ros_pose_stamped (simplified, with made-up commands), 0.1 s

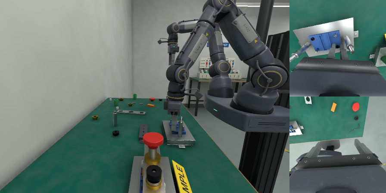R 391 -214 313, 0 0 -100, 0 -100 0, 110. L 434 241 51, 0 0 -100, 26 97 0, 15. Base. Camera 540 787 314, 3 -97 -23, -100 -4 1
right_pose: {position: {x: 0.3910, y: -0.2137, z: 0.3134}, orientation: {x: -1.000, y: 0.000, z: 0.001, w: 0.000}}
right_gripper: {position: 0.1100}
left_pose: {position: {x: 0.4339, y: 0.2407, z: 0.0511}, orientation: {x: -0.129, y: -0.992, z: -0.002, w: 0.002}}
left_gripper: {position: 0.0146}
base: {forward: 0.0000, left: 0.0000, turn_left: 0.000}

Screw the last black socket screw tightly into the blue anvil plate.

right_pose: {position: {x: 0.3909, y: -0.2135, z: 0.3134}, orientation: {x: -1.000, y: 0.000, z: 0.000, w: 0.000}}
left_pose: {position: {x: 0.4340, y: 0.2407, z: 0.0512}, orientation: {x: -0.130, y: -0.992, z: -0.001, w: 0.002}}
left_gripper: {position: 0.0000}
